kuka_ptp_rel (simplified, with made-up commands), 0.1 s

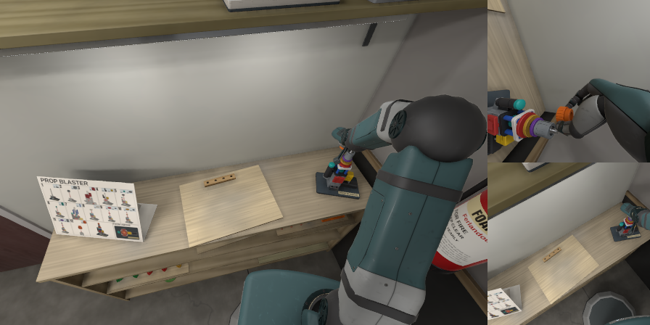R joints 8 34 107 -11 -51, 681 -107 294, 29 -51 -81, 87 50 0, 16, tips 15 26 124, 15 69 125, 7 45 63. Torso joints 781. Base. Head 11 51. Camera 14 187 927, 61 12 -78, 19 -98 0

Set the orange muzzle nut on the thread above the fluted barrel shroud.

PTP_REL {A1 0.79, A2 0.12, A3 -0.36, A4 0.27, A5 0.06}
GRIP(0.1)
